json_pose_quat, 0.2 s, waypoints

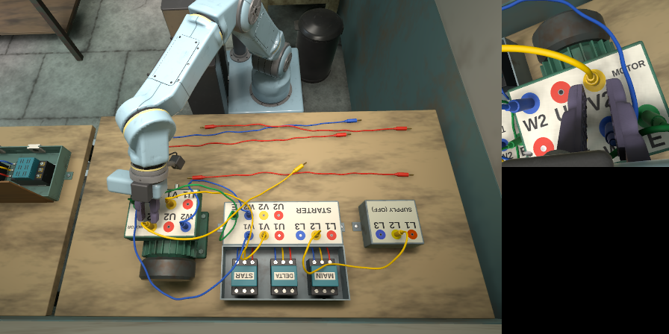R -209 -599 189, -13 -65 -75, -98 18 1, 17. Base. Camera 13 -753 779, -3 40 -92, 100 -1 -4
{"arm": {"position": [-0.209, -0.599, 0.189], "rotation": [0.277, 0.599, -0.717, 0.225], "gripper": 0.017}, "base": [0.000, 0.000, 0.000]}

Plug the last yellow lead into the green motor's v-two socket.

{"arm": {"position": [-0.198, -0.579, 0.210], "rotation": [0.267, 0.598, -0.725, 0.214]}}
